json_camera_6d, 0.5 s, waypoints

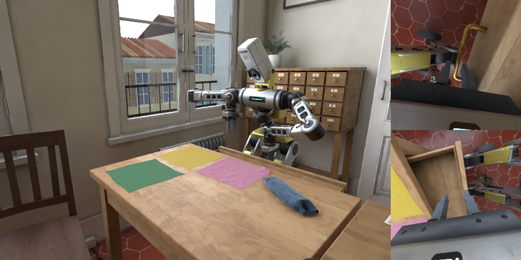R 221 -1 1519, 1 97 24, 74 -17 66, 37. L 445 206 1441, 8 98 19, -74 18 -65, 25. Base. Camera 1210, -1 -97 -24
{"right": {"position": [0.221, -0.001, 1.519], "rotation": [-0.677, -0.168, 0.717, 0.736, -0.169, 0.655], "gripper": 0.037}, "left": {"position": [0.445, 0.206, 1.441], "rotation": [0.673, 0.084, -0.735, -0.735, 0.184, -0.652], "gripper": 0.025}, "base": [0.000, 0.000, 0.000]}

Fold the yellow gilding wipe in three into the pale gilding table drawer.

{"right": {"position": [0.155, 0.003, 1.515], "rotation": [-0.677, -0.168, 0.716, 0.736, -0.169, 0.656], "gripper": 0.037}, "left": {"position": [0.388, 0.112, 1.442], "rotation": [0.665, 0.030, -0.746, -0.720, 0.288, -0.631], "gripper": 0.029}, "base": [0.000, 0.000, 0.000]}
